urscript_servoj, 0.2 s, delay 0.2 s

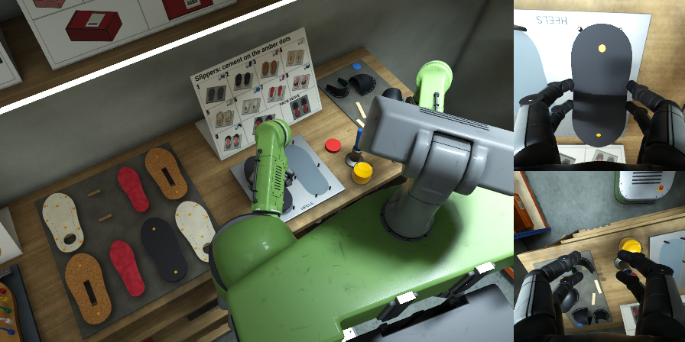R joints 28 -23 95 46 70 -160 -48, 427 -386 182, 0 0 -100, 0 100 0, 53, tips 18 -34 146, 18 35 146, -18 34 147, -18 -34 147. L joints -25 1 45 63 127 139 73, 489 5 53, 0 0 -100, -20 98 0, 74, tips 18 46 147, 18 -43 146, -18 -48 147, -18 50 147. Torso joints 754. Base. Camera -146 271 1192, 51 -18 -84, -33 -94 0
servoj([0.4971, -0.4100, 1.6582, 0.7975, 1.2288, -2.7910, -0.8390]) # right
rq_move(149) # right
set_thumb([0.018, -0.034, 0.146]) # right
set_index([0.018, 0.035, 0.146]) # right
set_middle([-0.018, 0.034, 0.147]) # right
set_ring([-0.018, -0.034, 0.147]) # right
servoj([-0.4396, 0.0148, 0.7830, 1.1028, 2.2107, 2.4294, 1.2772]) # left
rq_move(106) # left
set_thumb([0.018, 0.046, 0.147]) # left
set_index([0.018, -0.043, 0.146]) # left
set_middle([-0.018, -0.048, 0.147]) # left
set_ring([-0.018, 0.050, 0.147]) # left
set_torso([0.754])
set_base([0.000, 0.000, 0.0000])

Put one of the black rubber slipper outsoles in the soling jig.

set_thumb([0.018, -0.035, 0.146]) # right
set_index([0.018, 0.035, 0.147]) # right
set_middle([-0.018, 0.034, 0.146]) # right
set_ring([-0.018, -0.035, 0.147]) # right
servoj([-0.4472, 0.0243, 0.7649, 1.0981, 2.2120, 2.4182, 1.2997]) # left
rq_move(136) # left
set_thumb([0.018, 0.029, 0.145]) # left
set_index([0.018, -0.018, 0.142]) # left
set_middle([-0.018, -0.022, 0.144]) # left
set_ring([-0.018, 0.022, 0.144]) # left
set_base([0.000, 0.000, -0.0004])
